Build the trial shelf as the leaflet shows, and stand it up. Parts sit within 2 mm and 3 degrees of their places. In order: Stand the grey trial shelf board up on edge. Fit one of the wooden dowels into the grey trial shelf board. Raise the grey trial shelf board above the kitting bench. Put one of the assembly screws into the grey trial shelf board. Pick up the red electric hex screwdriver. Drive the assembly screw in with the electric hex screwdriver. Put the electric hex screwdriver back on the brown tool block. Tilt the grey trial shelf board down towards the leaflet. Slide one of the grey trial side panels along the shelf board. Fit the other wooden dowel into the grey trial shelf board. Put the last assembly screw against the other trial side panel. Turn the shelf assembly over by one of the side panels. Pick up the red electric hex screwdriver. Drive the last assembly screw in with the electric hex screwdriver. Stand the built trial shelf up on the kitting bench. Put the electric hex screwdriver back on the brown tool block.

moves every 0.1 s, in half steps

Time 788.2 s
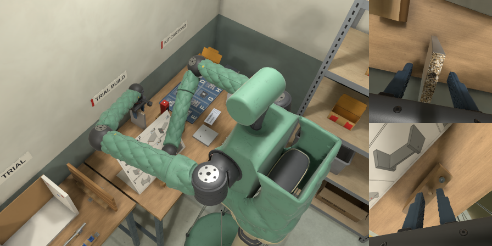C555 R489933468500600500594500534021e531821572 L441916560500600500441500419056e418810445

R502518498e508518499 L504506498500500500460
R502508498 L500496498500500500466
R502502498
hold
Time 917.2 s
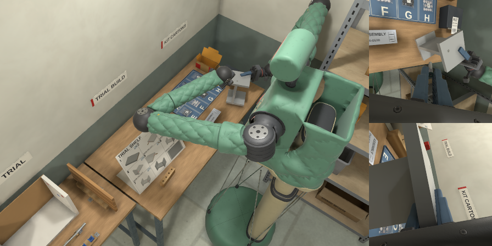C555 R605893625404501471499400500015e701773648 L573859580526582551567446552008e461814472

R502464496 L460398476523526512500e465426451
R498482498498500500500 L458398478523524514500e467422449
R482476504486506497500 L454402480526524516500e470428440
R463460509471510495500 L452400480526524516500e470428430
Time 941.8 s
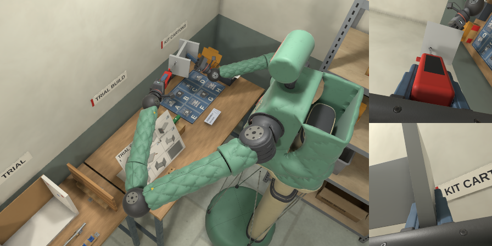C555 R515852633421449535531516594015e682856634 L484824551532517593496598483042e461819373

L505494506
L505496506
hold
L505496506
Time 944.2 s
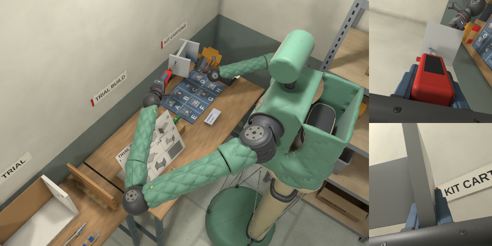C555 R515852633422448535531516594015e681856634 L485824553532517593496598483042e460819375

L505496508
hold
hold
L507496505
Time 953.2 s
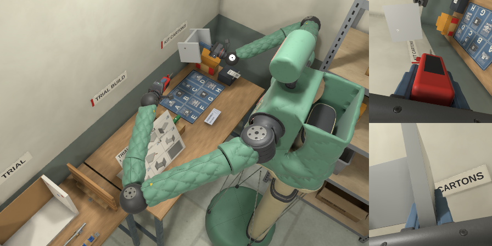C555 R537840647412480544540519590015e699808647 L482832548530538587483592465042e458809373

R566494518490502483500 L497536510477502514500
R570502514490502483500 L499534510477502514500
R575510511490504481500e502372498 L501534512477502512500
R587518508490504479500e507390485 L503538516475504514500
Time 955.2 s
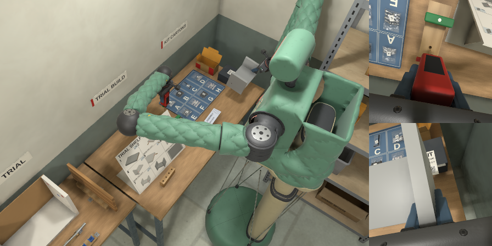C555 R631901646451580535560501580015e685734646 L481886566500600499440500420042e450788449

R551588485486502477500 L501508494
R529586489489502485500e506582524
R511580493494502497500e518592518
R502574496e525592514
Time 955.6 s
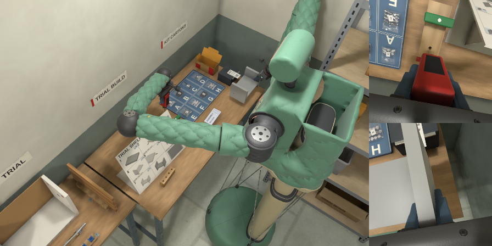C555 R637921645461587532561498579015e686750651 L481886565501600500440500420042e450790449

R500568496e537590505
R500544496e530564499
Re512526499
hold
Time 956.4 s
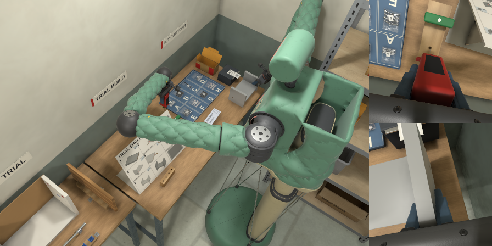C555 R637930645461586531561499579015e690762652 L481886565501600500440500420042e450790449

R502494496
R500494496498500504500
R500494496 L500498496
R500500496 L500512498
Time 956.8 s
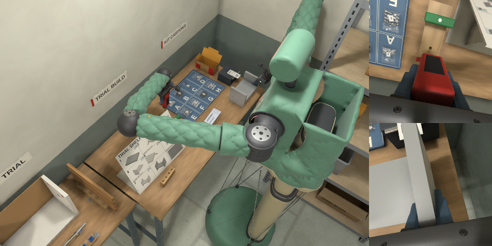C555 R637930645460586531561500579015e690762652 L481887566501600500440500420042e450790449

R500508496498500504500 L500526498
R500512496 L500528500
R500512496 L500520500
L502514498
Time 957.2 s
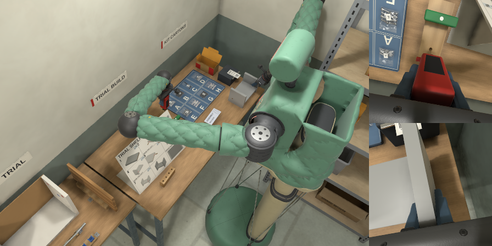C555 R637934644460586531561501579015e692766652 L481893566501600500440500420042e450793450

R500500496500500500534 L504510496
L502508496
L500508496
L502504496
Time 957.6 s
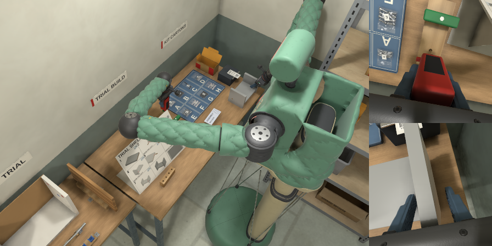C555 R636933644460586531561500579049e692767652 L481896566501600500440500420042e450795451

L502498498
hold
hold
hold
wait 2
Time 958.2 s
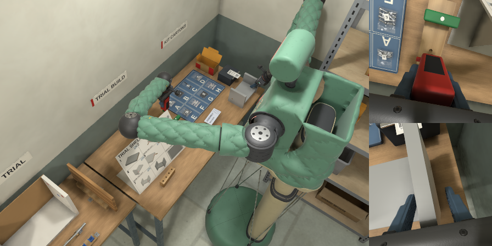C555 R636934644460586531561500579049e693767652 L481896566501600500440500420042e451796451

R502496498
R504498498 L500496496
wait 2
L502494496
hold
R504492496 L502498496
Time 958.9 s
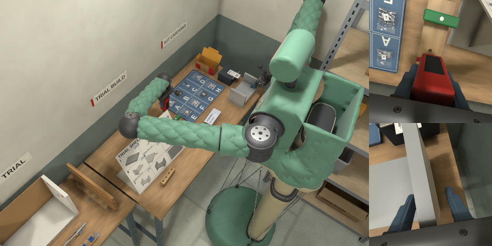C555 R637934645460586531561500579049e693767652 L481896566501600500440500420042e450796451

R513472489 L502516498
R522450482 L502536498
R526438478 L502546496
R526438478 L500542496
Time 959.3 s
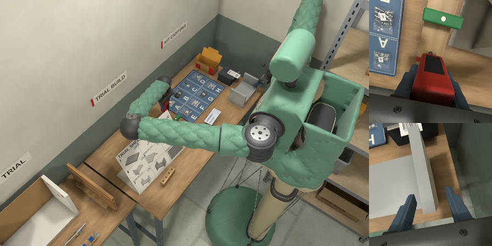C555 R641925642460586531561500579049e689758652 L481903566501600500440500420042e451800452

R526438478e472442497 L500528496
R526440480e473444494 L502516496500500500528
R521438484e471440493 L502506498
R515434489e471436489
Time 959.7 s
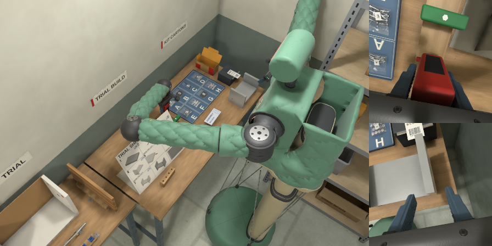C555 R646912638460586531561500579049e683744650 L481909566501600500440500420059e452803453

R511432491e471432487
R509436491e474440484 L500496496
R505458493
R502484496
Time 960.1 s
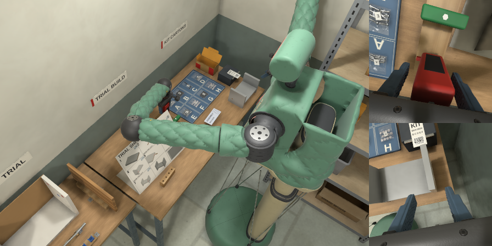C555 R647900637460586531561500579049e677731647 L481909566501600500440500420070e452803453

hold
hold
hold
hold
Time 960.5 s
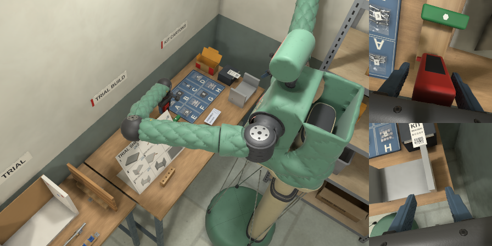C555 R647900637460586531561500579049e678730647 L481909566501600500440500420070e452803453

hold
L500452496
L500406496
L500384498e492434499
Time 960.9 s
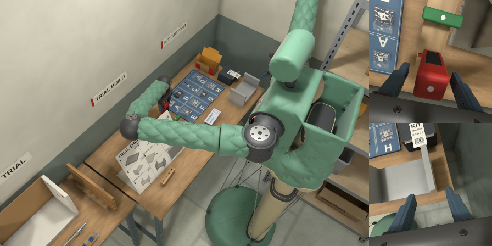C555 R647900637460586531561500579049e677730647 L481899566501600500440500420070e451797451

L504394498e496444504
L502388500e496446500
L500400498
L500436496
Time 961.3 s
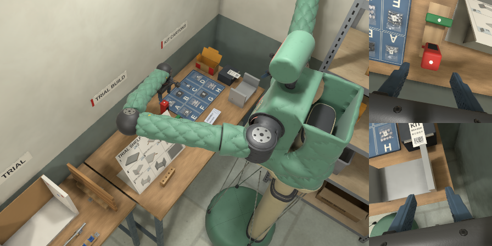C555 R648901637460586531561500579049e677731647 L481877566500600500440500420070e449785448

hold
R500498496
L502500496
hold
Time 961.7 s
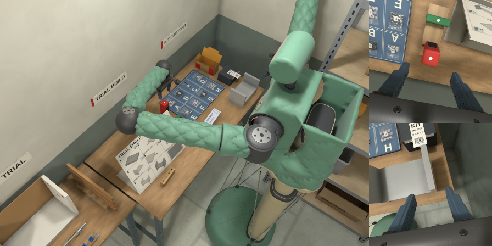C555 R647900637460586531561500579049e677730647 L481874566501600500440500420070e449783448

hold
hold
hold
hold
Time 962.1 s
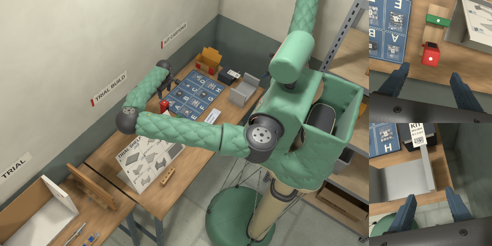C555 R647901637460586531561500579049e677730647 L481874566501600500440500420070e449783448

hold
hold
hold
hold
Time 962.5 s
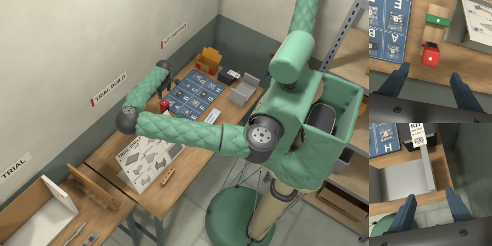C555 R647900637460586531561500579049e677730646 L481874566501600500440500420070e449783448

done
